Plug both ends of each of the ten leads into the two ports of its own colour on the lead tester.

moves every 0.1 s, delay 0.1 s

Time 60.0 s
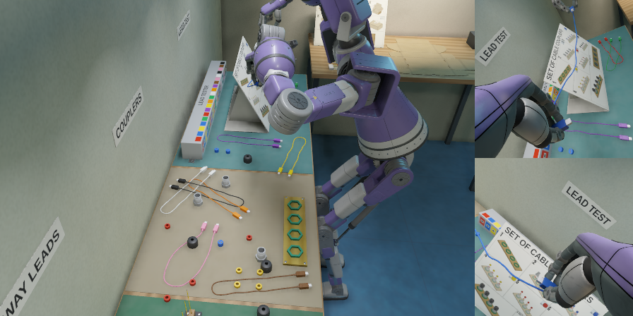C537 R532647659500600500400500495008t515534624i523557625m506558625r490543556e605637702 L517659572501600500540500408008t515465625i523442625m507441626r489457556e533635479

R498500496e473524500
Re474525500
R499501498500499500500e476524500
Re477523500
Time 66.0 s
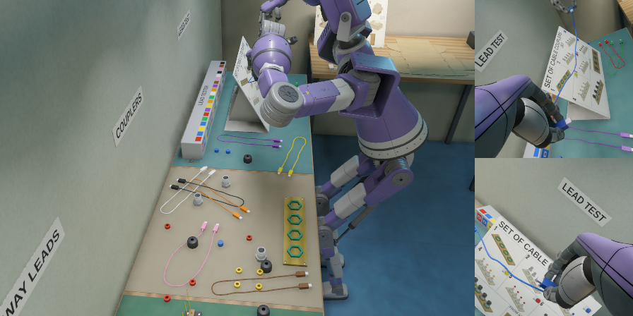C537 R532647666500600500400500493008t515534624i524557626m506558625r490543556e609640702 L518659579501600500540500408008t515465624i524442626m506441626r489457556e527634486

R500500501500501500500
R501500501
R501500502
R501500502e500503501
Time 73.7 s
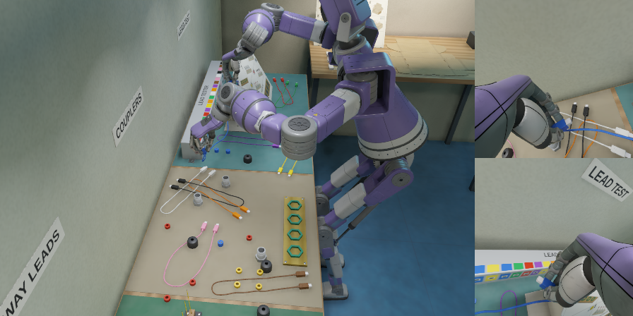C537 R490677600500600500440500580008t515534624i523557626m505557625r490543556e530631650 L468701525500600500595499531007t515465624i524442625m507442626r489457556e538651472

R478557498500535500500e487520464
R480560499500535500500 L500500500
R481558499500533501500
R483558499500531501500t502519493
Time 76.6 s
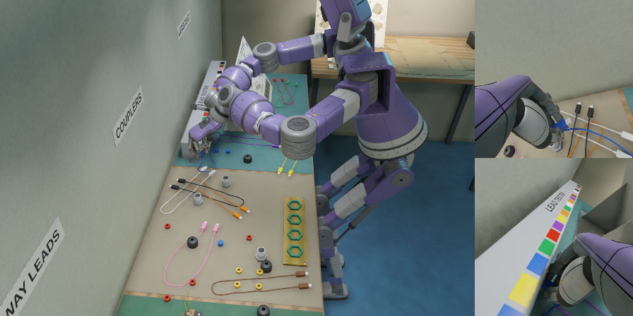C537 R473727599489599502510499600008t513535624i523557626m505557625r490543556e526660623 L468701525500600500595500532007t515465624i524442625m507442626r489457556e538651472

R494499501499500497500t505525490i498485494m500489495
R491499501499500495500t505526489i498485493m500488494
R489498501499500493500
R489498500499500494500t507526489
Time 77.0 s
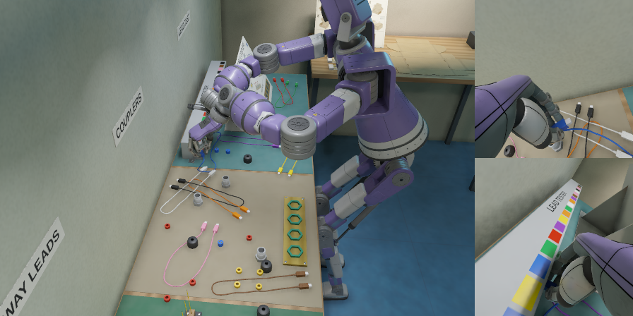C537 R472727599497600501511499599007t512535624i524556625m506557625r490543556e526660619 L468701525500600500595500532007t515465624i524442625m507442626r489457556e538651472

R489498500499499496500t506527488i497487494m500487493
hold
hold
R491500502
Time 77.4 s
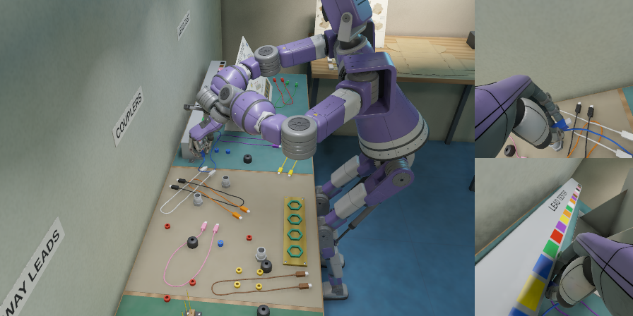C537 R471726599501600500511499599007t512535624i522557625m507558625r490543556e527660615 L469700525500600500595500532007t515465624i524442625m507442626r489457556e538651472

hold
Rt504520493i499489496m498490496
R493500502t501507498i500496499m499497499
R494500502t500499500i500501500m500501500
R498500501i500501500m501501500
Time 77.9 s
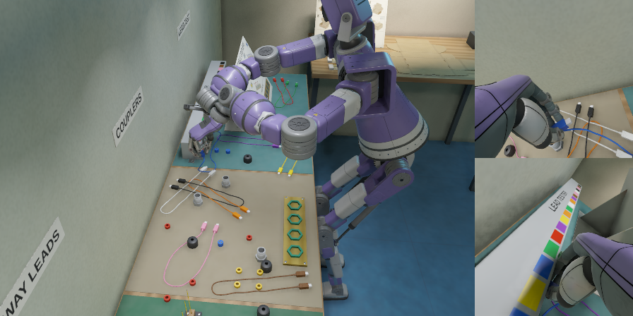C537 R471726599500600501511499599008t512535624i522558626m506558625r490543556e527660616 L468700525500600500595500532007t515465624i524442625m507442626r489457556e538651472

R502500501t501498500i501502500m501502500
R506501501t501498500i501502500
R509502500500500499500t501496500i501505500m500504500r500499502
R509503499t501496500i501506499r500499505
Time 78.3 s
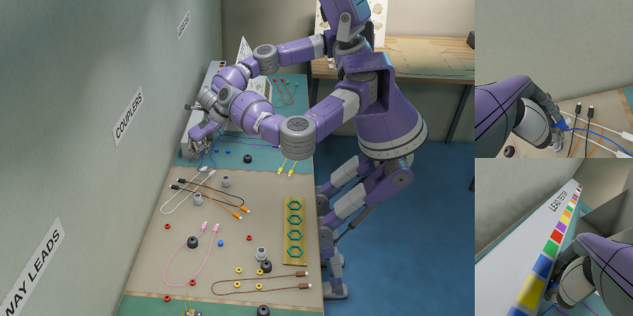C537 R472727599499600500510500600013t513532624i522560626m507560625r490543556e526660620 L468701525500600500595500532007t515465624i524442625m507442626r489457556e538651472

R506502499t502498501i501504500m499503500r500497506
Ri501501500r500498507
Rt501500500
R500500500500501500500r500500503
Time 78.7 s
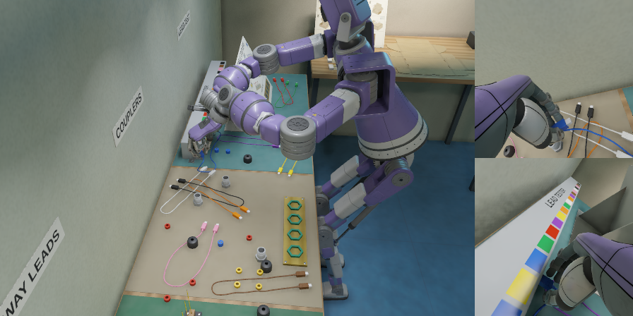C537 R474727599500600501510499599020t514529625i523565626m506564625r490540563e526661621 L468701525500600500595500532007t515465624i524442625m507442626r489457556e538651472

Rr500500502
hold
Rt504506500i498495500m498494500
Rt504508501m498491497
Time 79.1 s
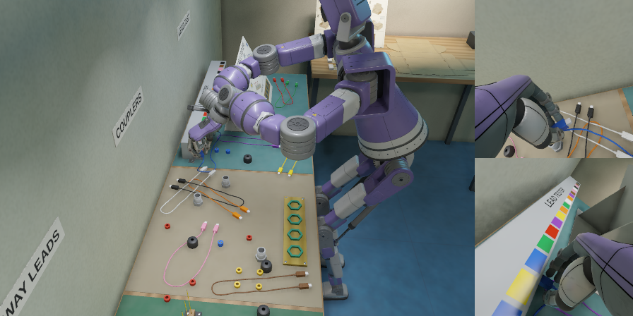C537 R474727599500600501511499599018t515530624i523563626m506563625r490540566e526661620 L468701525500600500595500532007t515465624i524442625m507442626r489457556e538651472

Ri498495500m498490496
Ri499495499m500490495
Rt502505499i499495500m500492497
Rt503508498i499495500
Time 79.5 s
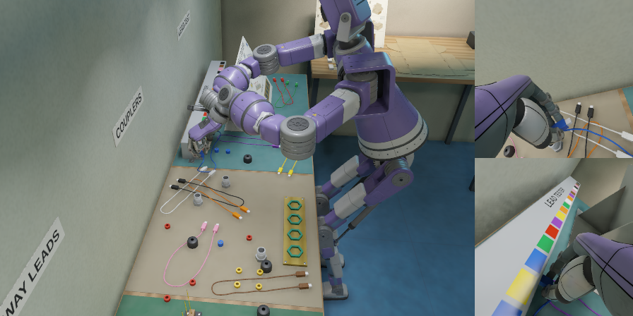C537 R474727599500600501511499599006t518534626i521559626m504552622r490540566e526661620 L468701525500600500595500532007t515465624i524442625m507442626r489457556e538651472

Rt503510497i500495500
Rt503511496i500491497
Rt502512496
Rt502513495
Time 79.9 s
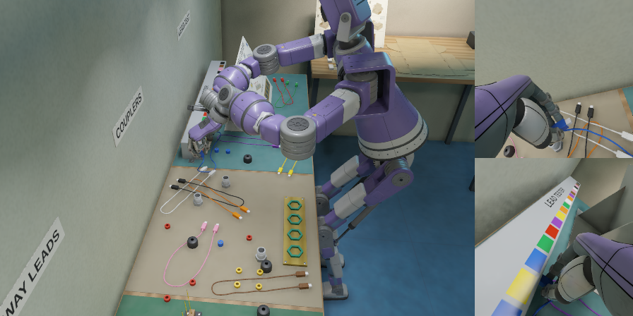C537 R475727599500600501511499599005t519534625i521557626m504551622r490540566e526661620 L468701525500600500595500532007t515465624i524442625m507442626r489457556e538651472

hold
hold
R499500500
R498500500
R495499500
